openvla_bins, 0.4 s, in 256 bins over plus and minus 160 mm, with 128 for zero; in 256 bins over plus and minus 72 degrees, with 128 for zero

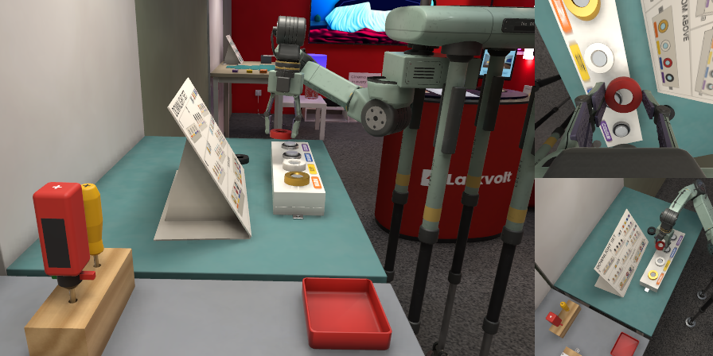R 38 -131 1152, -8 95 29, -97 -14 18, 58. Base. Camera 413, 3 -94 -34

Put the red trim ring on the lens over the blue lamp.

147 148 144 132 120 120 108 128 128 128
